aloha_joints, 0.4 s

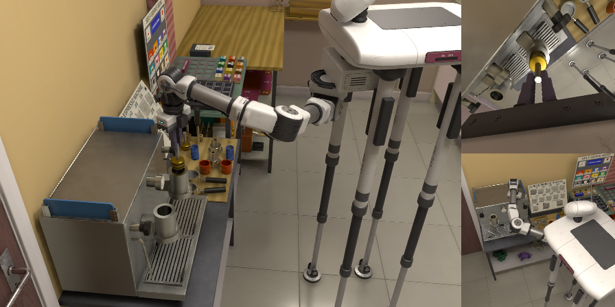R joints -55 105 78 83 77 104 14, 781 118 391, 0 0 -100, -70 -71 0, 13. Torso joints 663. Base. Camera 782 1364 1211, -12 -81 -57, -99 15 0
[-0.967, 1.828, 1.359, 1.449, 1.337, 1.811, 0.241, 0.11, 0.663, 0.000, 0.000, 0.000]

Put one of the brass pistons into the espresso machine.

[-0.968, 1.818, 1.367, 1.457, 1.344, 1.800, 0.238, 0.00, 0.663, 0.000, 0.000, 0.000]
